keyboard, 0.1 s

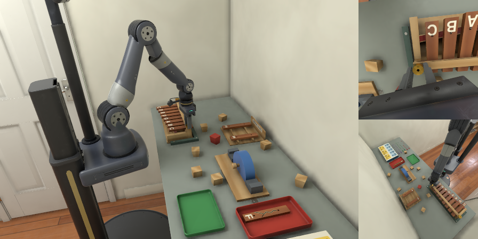R -10 650 1205, 0 100 0, -35 0 94, 29. Base. Camera 737, -4 45 89, 100 9 0

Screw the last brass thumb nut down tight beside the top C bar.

> e9 x10
